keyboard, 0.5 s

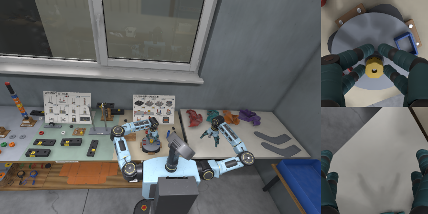R 508 1029 873, 0 100 -1, -81 1 59, 112, tips 19 -66 131, 19 66 131, -19 66 131, -19 -66 131. L 49 1164 957, 3 100 7, 90 0 -44, 4, tips 19 12 129, 19 -8 127, -19 -20 131, -19 20 131. Base. Camera 1236, 7 64 77, 99 -10 0

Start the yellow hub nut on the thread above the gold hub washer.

L> d6 s17 e60 x1
